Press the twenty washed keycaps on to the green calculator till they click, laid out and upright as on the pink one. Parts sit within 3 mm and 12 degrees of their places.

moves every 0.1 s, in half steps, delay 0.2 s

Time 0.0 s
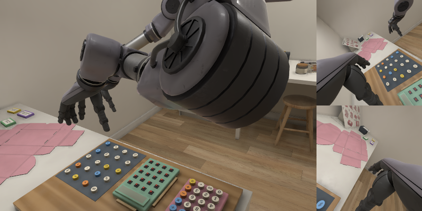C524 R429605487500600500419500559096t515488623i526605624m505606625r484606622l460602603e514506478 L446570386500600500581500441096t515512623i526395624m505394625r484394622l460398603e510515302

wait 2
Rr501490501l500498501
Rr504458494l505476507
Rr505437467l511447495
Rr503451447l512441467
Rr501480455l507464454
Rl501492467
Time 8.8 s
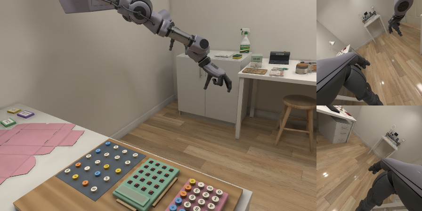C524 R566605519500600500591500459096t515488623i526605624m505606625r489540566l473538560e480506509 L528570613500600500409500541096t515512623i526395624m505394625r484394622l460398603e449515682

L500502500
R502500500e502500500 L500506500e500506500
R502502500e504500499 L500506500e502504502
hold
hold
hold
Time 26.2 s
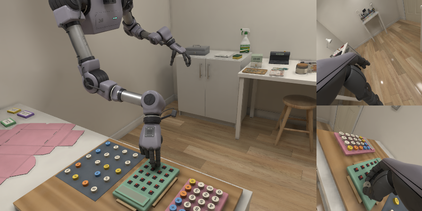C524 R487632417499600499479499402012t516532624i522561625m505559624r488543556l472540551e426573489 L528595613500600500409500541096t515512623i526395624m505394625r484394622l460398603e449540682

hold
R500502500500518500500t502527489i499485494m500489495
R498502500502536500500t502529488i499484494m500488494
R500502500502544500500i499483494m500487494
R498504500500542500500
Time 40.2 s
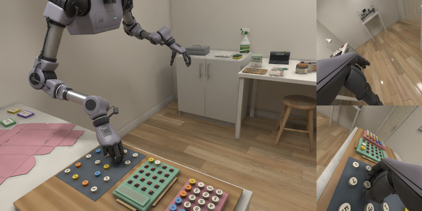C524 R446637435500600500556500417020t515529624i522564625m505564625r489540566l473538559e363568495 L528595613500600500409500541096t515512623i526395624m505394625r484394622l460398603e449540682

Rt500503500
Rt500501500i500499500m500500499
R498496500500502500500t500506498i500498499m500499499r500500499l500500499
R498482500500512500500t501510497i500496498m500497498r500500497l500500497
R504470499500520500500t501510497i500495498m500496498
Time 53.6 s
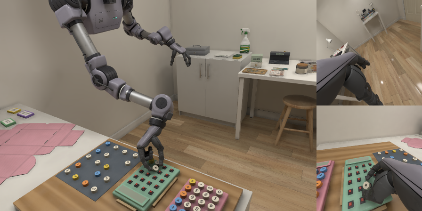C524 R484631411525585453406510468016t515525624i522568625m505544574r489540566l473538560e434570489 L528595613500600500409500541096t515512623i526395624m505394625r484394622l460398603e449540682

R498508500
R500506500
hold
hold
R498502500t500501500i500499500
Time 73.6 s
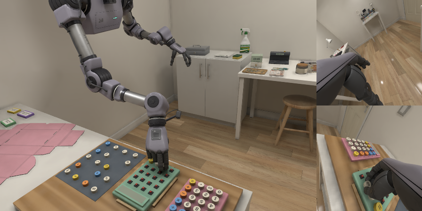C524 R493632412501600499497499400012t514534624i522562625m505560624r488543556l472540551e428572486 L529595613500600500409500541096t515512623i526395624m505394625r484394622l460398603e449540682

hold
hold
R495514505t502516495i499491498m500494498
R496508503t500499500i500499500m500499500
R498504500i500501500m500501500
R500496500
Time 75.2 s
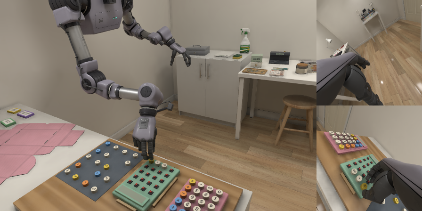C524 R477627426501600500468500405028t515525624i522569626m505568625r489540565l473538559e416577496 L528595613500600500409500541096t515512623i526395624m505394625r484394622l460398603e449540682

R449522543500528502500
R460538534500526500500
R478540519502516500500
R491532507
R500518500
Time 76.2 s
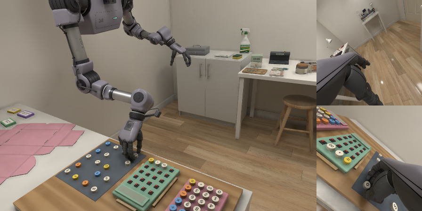C524 R464636437501600500447500415028t515525624i522568626m505568625r489540566l473538559e410578504 L528595613500600500409500541096t515512623i526395624m505394625r484394622l460398603e449540682

Rt500501500i500497499m500499500
R500502502t500505500i499494499m500496500
R500504502498500502500i500495500m500496500
Rt500504500i500497500m500496500
R500500500500500500500t500504500i500496500m500496500
Rm500496500
Rt500501500i500501500m500501500
R500500500t501505498i500499499m500499499r500500499l500500499
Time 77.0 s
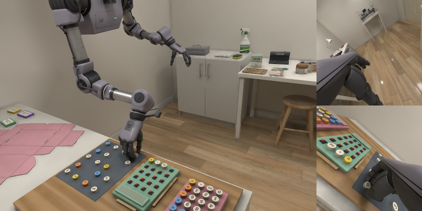C524 R464637437500600500447500415017t515530624i522562625m505562625r489540566l473538559e410578504 L528595613500600500409500541096t515512623i526395624m505394625r484394622l460398603e449540682

R500496500500498500500t501509497i500496498m500497498r500500497l500500497
R500482500500488500500t501510497i500494498m500496498
R504468497500478500500r500500497l500500498
R518460483500474500500m500496499r500500497l500500498
R540458466500472500500t501508498l500500498
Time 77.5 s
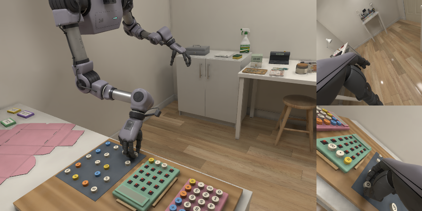C524 R464634437500600500453500412014t515533624i522562625m505561624r489540563l473538557e408578505 L528595613500600500409500541096t515512623i526395624m505394625r484394622l460398603e449540682

R560472451500472500500r500500497l500500498
R571490444500472500500
R576494437500472500500t501509498i500494499r500501497l500501498
R576492437500472500500
R578494437500470498500
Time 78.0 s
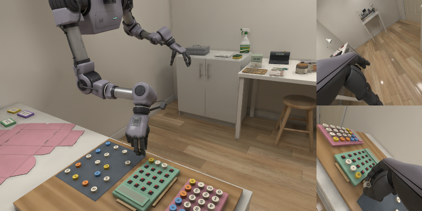C524 R478627426499600500477500403014t515532624i522562625m505561625r489540559l473538554e418576495 L528595613500600500409500541096t515512623i526395624m505394625r484394622l460398603e449540682

R576498439500470498500r500501499l500501498
R564502449498472500500
R549508459498474498500
R526514480500482498500r500501499l500501500
R507516495
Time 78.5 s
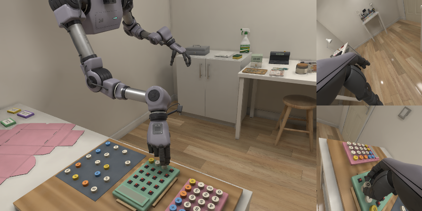C524 R497626410499600500504500400014t515532624i522562625m505561625r488542557l472540551e431570483 L529595613500600500409500541096t515512623i526395624m505394625r484394622l460398603e449540682

R500512500
R500508500
hold
hold
hold
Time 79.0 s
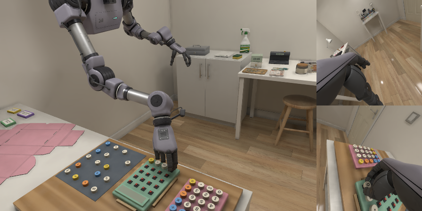C524 R499629408500600500510500400014t515532624i522562625m505561625r488543556l472540551e432569482 L528595613500600500409500541096t515512623i526395624m505394625r484394622l460398603e449540682

R500504500500502500500
R502506498500504500500
R502508498
R500510498
R498508500
hold
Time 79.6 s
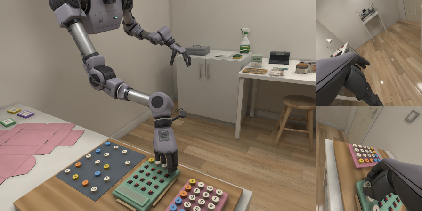C524 R499631408500600500508500400014t515532624i522562625m505561625r488543556l472540551e433569482 L528595613500600500409500541096t515512623i526395624m505394625r484394622l460398603e449540682

hold
R500502500t501517494i499490497m500493497r500500501
R500506500t503527488i499485494m500488494
R498510502t503529488i499484494m500487494
R497514505t504529488i499484494m500486494
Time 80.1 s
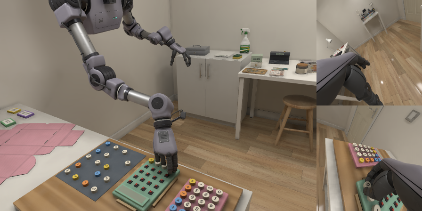C524 R499632408500600500508500400013t514533624i522561625m505561624r488543556l472540551e434569482 L528595613500600500409500541096t515512623i526395624m505394625r484394622l460398603e449540682

R495520507r500500499
R493526509t505529487
R491526509t505530487
hold
hold
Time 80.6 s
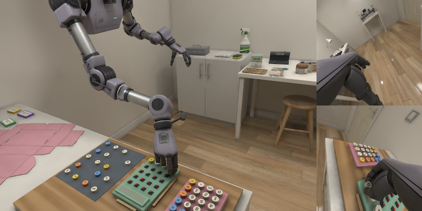C524 R499633408501600499508498400012t514533624i522560625m505560624r488543556l472540551e433569482 L529595613500600500409500541096t515512623i526395624m505394625r484394622l460398603e449540682

R495516507t504523491i499489496m500490496
R497508505t501508498i500496499m500496499
R498504502t500499500i500501500m500500501
R500498500m500501500
R500480502
R496464503t500500499i500501500m500501499
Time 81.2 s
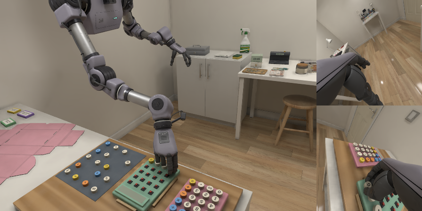C524 R499632408500600499508499400016t514531624i522562625m505562625r488543556l472540551e434569482 L528595613500600500409500541096t515512623i526395624m505394625r484394622l460398603e449540682

R475468506500494500500t500498500i500502500m500502500
R447484509502488500500t500494500i501505500m500505500r500498504l500498503
R418494517502486500500t501495501i500505501m500505501r500499505l501498505
R406496521500486500500r500500506l501498506
R398500524500486500500i500502500r500499506l500499505
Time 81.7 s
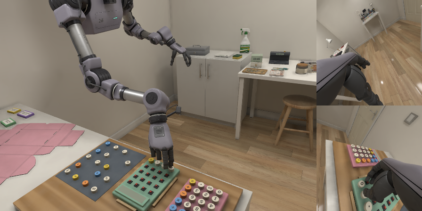C524 R489626410500600500514500401024t514527624i522566625m505566624r488541559l473539554e420573483 L528595613500600500409500541096t515512623i526395624m505394625r484394622l460398603e449540682

R396502522500486500500
R396502522500486500500m500501500r500499503
R398504522500486502500
R396508522502486502500
R398508522502488500500
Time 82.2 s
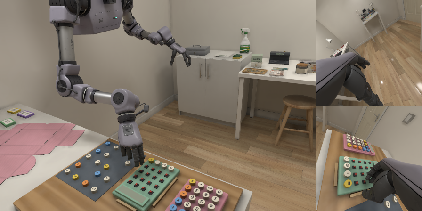C524 R461626417500600499527499404027t514526624i522568625m505568625r489540565l473538559e385573484 L528595613500600500409500541096t515512623i526395624m505394625r484394622l460398603e449539682

R398510522500488500500
R400512522500486500500
R396512522502486500500
R396512522502486500500
R396514522500486500500
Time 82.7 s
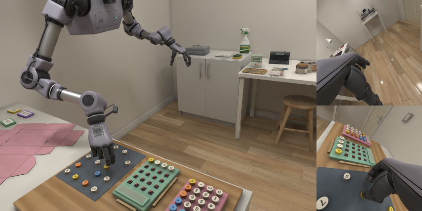C524 R437629422500600500538500408028t515526624i522568625m505568625r489540566l473538559e353557480 L528595613500600500409500541096t515512623i526395624m505394625r484394622l460398603e449539682

R402514522500486500500
R412512520500486500500
R433512513500488500500
R465520507
R488524502502498500500
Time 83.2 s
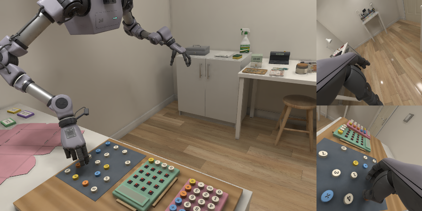C524 R411632428500600500550500413028t515526624i522568625m505568625r489540566l473538559e337535474 L528595613500600500409500541096t515512623i526395624m505394625r484394622l460398603e449540682

R500520502
R500510500
R500504500
hold
hold
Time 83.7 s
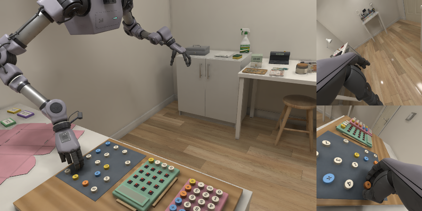C524 R408636429500600500551500414028t515526624i522568625m505568625r489540566l473538559e337538477 L528595613500600500409500541096t515512623i526395624m505394625r484394622l460398603e449540682

hold
R499502496498500500500t500502500i500499500m500499500
R499504496t500505500i500496500m500495500
Rt500505500
Rt500505500i500496500m500495500
Rt501505500i500496500m500495500
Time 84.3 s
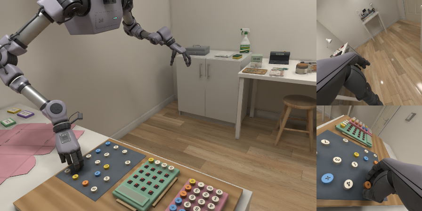C524 R408637428500600500551500414021t514529625i522565625m505565625r489540566l473538559e337539477 L528595613500600500409500541096t515512623i526395624m505394625r484394622l460398603e449540682

Ri500496500
R500500498t501503499i500500499m500500499
R500496498t501508497i500499499m500499498r500500499l500500499
R500484500500510500500t501511496i500497499m500496498r500500497l500500497
R504472499500520500500i500495499
